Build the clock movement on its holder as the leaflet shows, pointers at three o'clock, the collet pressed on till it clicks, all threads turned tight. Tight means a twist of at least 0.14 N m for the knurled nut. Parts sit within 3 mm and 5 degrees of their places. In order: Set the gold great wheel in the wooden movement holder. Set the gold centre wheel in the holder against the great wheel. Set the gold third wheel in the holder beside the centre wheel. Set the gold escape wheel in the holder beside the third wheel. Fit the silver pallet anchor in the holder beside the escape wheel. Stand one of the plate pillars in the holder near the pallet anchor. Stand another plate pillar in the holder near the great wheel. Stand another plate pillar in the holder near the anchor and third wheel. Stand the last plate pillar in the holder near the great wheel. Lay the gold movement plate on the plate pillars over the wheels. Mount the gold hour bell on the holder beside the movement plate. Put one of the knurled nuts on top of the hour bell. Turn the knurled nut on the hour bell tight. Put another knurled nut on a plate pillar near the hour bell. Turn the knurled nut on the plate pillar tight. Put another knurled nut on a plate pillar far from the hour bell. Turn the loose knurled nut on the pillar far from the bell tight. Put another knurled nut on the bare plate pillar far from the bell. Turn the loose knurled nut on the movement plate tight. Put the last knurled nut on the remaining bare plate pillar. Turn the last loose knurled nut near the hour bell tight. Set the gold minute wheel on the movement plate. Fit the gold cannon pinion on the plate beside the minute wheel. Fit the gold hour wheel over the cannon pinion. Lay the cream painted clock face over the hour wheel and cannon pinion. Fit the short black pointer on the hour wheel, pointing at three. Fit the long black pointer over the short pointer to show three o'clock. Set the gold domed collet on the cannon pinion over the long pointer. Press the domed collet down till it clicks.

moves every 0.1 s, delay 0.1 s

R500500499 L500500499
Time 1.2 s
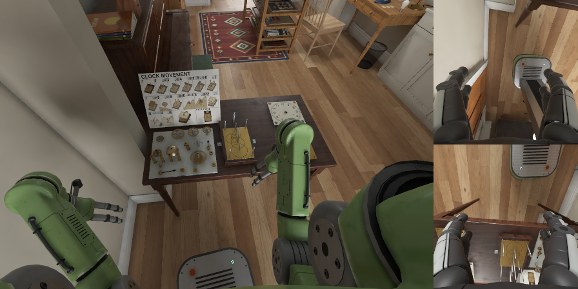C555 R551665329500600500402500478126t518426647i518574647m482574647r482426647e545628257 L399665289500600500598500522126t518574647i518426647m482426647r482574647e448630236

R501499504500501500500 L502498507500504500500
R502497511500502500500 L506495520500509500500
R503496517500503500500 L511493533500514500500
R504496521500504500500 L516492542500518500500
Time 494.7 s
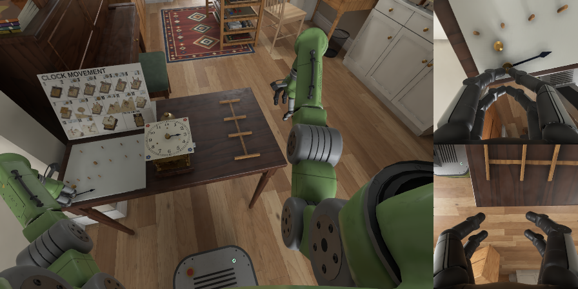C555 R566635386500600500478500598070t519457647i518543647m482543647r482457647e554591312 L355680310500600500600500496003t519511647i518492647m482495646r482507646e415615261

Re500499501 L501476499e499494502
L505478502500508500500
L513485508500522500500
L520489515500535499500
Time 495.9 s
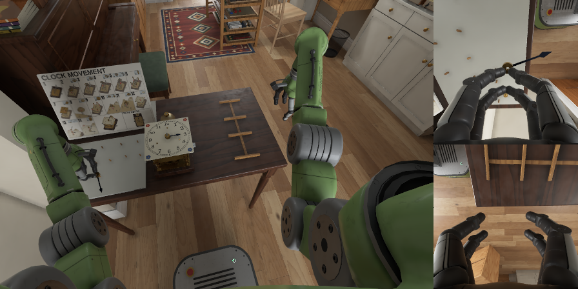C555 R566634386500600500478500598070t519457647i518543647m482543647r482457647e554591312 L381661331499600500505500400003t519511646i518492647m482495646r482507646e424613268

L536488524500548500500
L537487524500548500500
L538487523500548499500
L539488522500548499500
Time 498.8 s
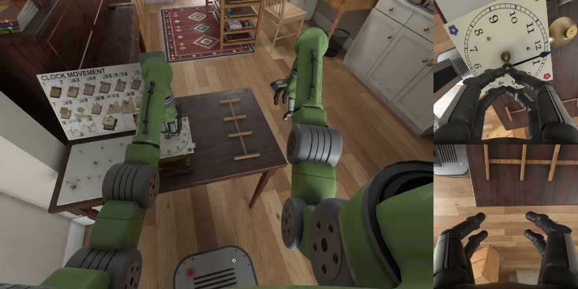C555 R566635386500600500478500598070t519457647i518543647m482543647r482457647e554592312 L457644367500600500514500599003t519511646i518492647m482495646r482507646e452601292

hold
L492499498500502500500t500492497i500513494m500510495r500490496
L486499497500505500500t500493497i500511495m500509496r500492497
L489500497i500510495m500508496r500493497
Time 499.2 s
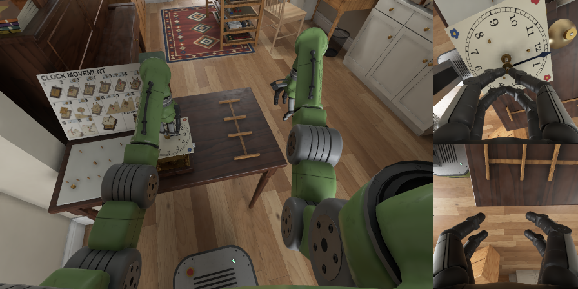C555 R566635386500600500478500598070t519457647i518543647m482543647r482457647e554592312 L455644366500600500516500599003t519511647i518492647m482495646r482507646e451602292

L495501498t500494498i500509496m500507497
L499501498r500493497
L500501499m500506497r500494497
L500502499i500508496
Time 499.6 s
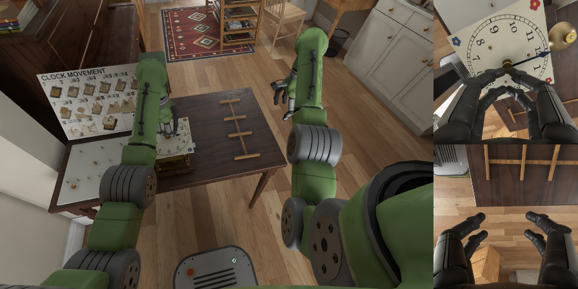C555 R566634386500600500478500598070t519457647i518543647m482543647r482457647e554592312 L453645366500600500518500598003t519511647i518492647m482495646r482507646e450602291

L499502498t500495498
L499503498i500508497r500494498
L499503499
hold
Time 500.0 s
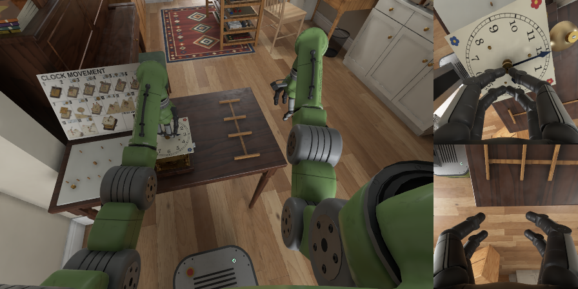C555 R566635386500600500478500598070t519457647i518543647m482543647r482457647e554592312 L453646366500600500518500598003t519511647i518492647m482495646r482507646e450603291

hold
hold
L499503498
L499506498
L499506498
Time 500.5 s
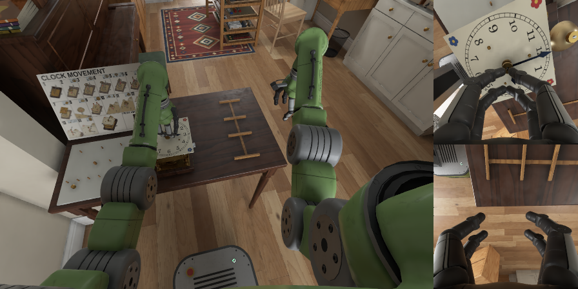C555 R566635386500600500478500598070t519457647i518543647m482543647r482457647e554592312 L453647366500600500518500598003t519511647i518492647m482495646r482507646e450604291

L500504499
L500503499
hold
L499501498
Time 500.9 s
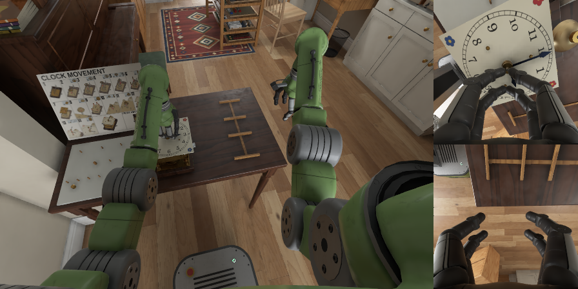C555 R566635386500600500478500598070t519457647i518543647m482543647r482457647e554592312 L453649366500600500518500598003t519511647i518492647m482495646r482507646e450605291

hold
Li500507497m500505498r500495498
Lt500498499i500503498m500500499r500499499
L499500498t500504499i500494499m500492500r500507500
Lt500508500i500489500m500486501r500512501
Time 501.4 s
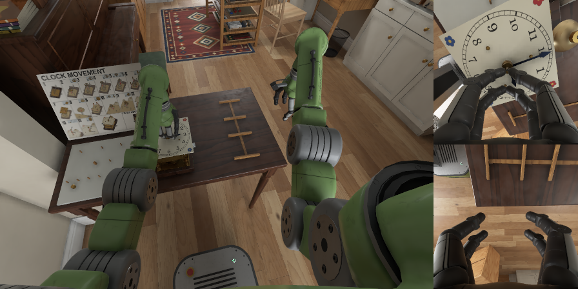C555 R566635386500600500478500598070t519457647i518543647m482543647r482457647e554592312 L453649366500600500518500598004t519512647i518492647m482494646r482508646e450605291

Lt500508500i500488501m500487501r500511501
hold
L499498499i500497500
L500495499
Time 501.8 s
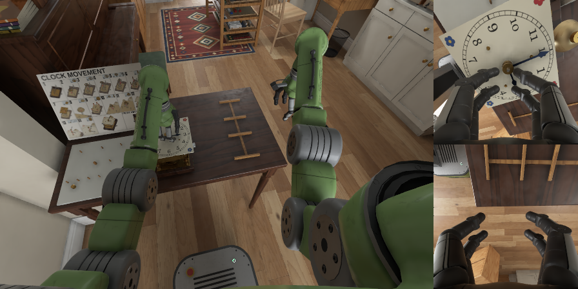C555 R566635386500600500478500598070t519457647i518543647m482543647r482457647e554592312 L453649366500600500518500598023t519520646i518481647m482481647r482519647e450605291

L500491499
L499487498
L499485498
L499489499
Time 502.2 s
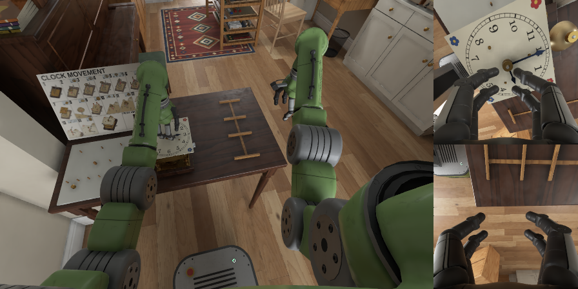C555 R566635386500600500478500598070t519457647i518543647m482543647r482457647e554592312 L453645366500600500518500598024t519520646i518480647m482480647r482520647e450603291

hold
hold
hold
L499488498t500501500i500499500m500499500r500501500
L497479497
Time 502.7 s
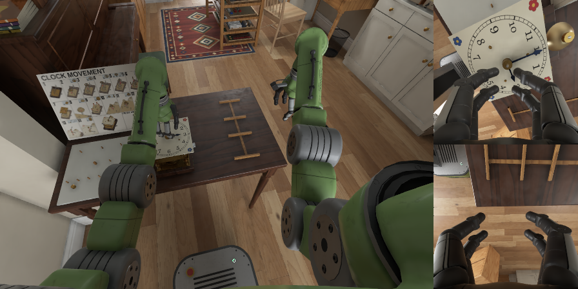C555 R566635386500600500478500598070t519457647i518543647m482543647r482457647e554592312 L453643366500600500518500598024t519520646i518480647m482480647r482520647e450601292

L485488492500498500500i500499500e494490497
L470505486500495500500e487503491
L458515482500493500500
L453517480500492500500
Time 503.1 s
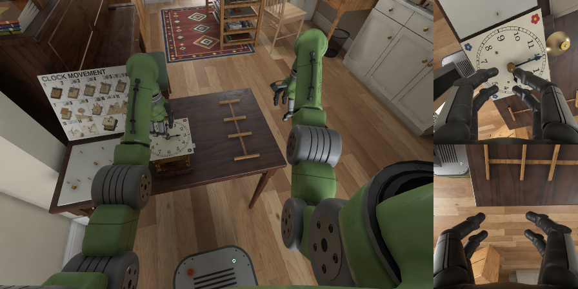C555 R566636386500600500478500598070t519457647i518543647m482543647r482457647e553592312 L446641363500600500514500599026t519521646i518480647m482479647r482520647e447600289

L452517480500492500500
L451517480499492500500
L451517480499492501500
L452517479500493501500
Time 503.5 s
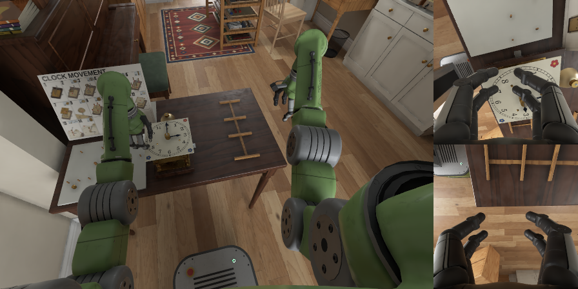C555 R566635386500600500478500598070t519457647i518543647m482543647r482457647e554592312 L426648355501600500503500600026t519521646i518479647m482479647r482520647e439606282

L452518479500492501500
L452517479500491500500
L451517480500491500500
L452518480500492501500
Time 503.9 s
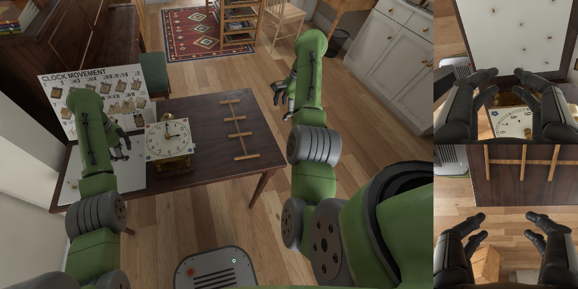C555 R566635386500600500478500598070t519457647i518543647m482543647r482457647e554592312 L405656347501600500490500600026t519521646i518479647m482479647r482520647e432612277

L452518480500492501500
L452517480500492501500
L452517480500492501500
L452517480501492501500
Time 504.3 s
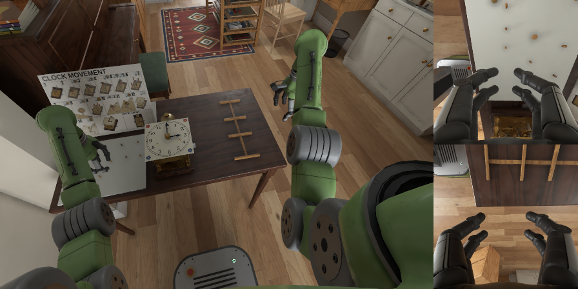C555 R566635386500600500478500598070t519457647i518543647m482543647r482457647e554592312 L384664339501600499478501598026t519521646i518479647m482479647r482520647e424616274

L452517480501492501500
L454517480500492501500
L461514484500494501500
L471511488500495501500
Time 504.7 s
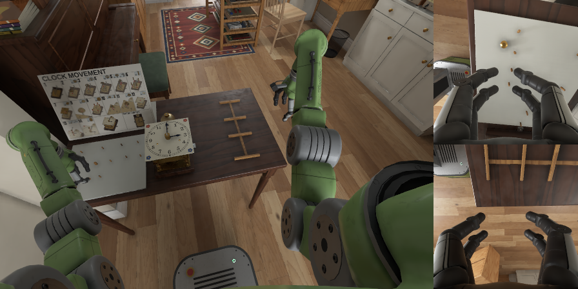C555 R566635386500600500478500598070t519457647i518543647m482543647r482457647e554592312 L364672330501600499466501594026t519521646i518479647m482479647r482520647e414617273

L485510493
L496510497
hold
Re500499502 L501500500501500501500e501506501
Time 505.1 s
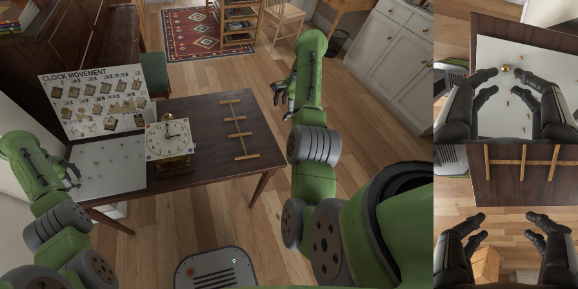C555 R566635386500600500478500598070t519457647i518543647m482543647r482457647e554592312 L356678327501600499462501593026t519521646i518479647m482479647r482520647e410617272

hold
hold
hold
hold
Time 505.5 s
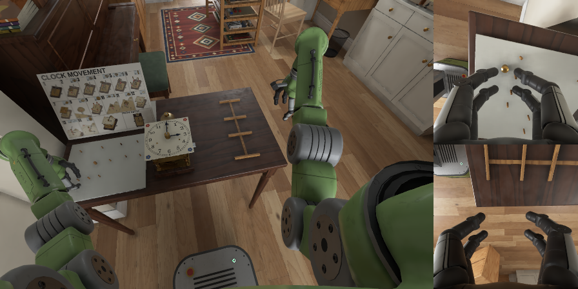C555 R566634386500600500478500598070t519457647i518543647m482543647r482457647e554591312 L356677327500600500462500593026t519521646i518479647m482479647r482520647e410618272

L502500500
hold
hold
L501499499
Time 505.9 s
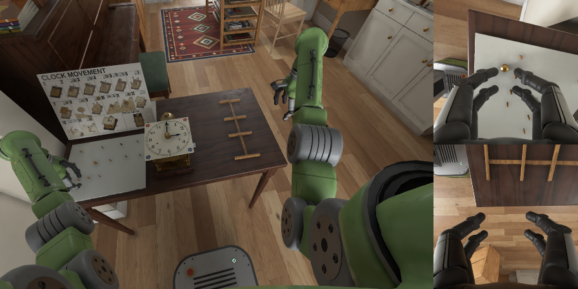C555 R566634386500600500478500598070t519457647i518543647m482543647r482457647e554591312 L356677327500600500462500593026t519521646i518479647m482479647r482520647e411618272

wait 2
L501505500500493500500
L502510500500487500500
L501511499500490500500
L500510499
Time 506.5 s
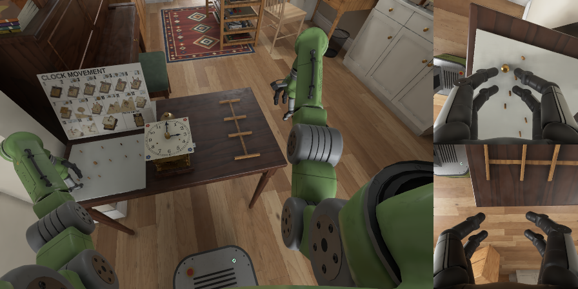C555 R566634386500600500478500598070t519457647i518543647m482543647r482457647e554591312 L357679327500600500454500589026t519521646i518479647m482479647r482520647e411619272

L500506499
hold
Lr500501500
hold
Lt500498500i500503500m500503500r500497500
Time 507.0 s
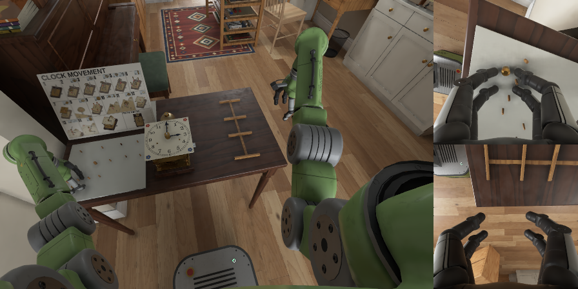C555 R566634386500600500478500598070t519457647i518543647m482543647r482457647e554591312 L356682327500600500451500587026t519521646i518479647m482479647r482521647e411619272

Lt500495500i500505500m500505500r500495500
L501500498i500505500m500505500r500495500
Lt500495500i500506500m500505500r500494500
Lt500495500i500506500m500505500r500494500
L500500499t500495500i500506500m500505500r500494500
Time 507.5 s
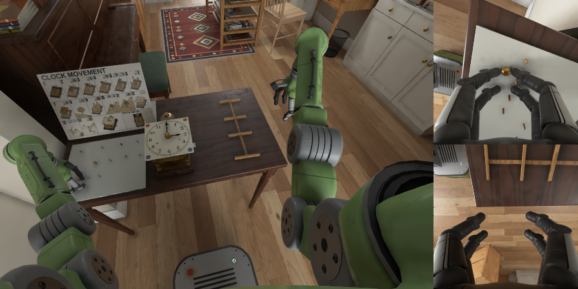C555 R566634386500600500478500598070t519457647i518543647m482543647r482457647e554591312 L357682327500600500451500587015t519516646i518485647m482484647r482517647e411620272

Lt500501500i500501500m500506500r500494500
Lm500506500r500494500
Lm500506500r500494500
Lt500498499i500504499m500502499r500498499
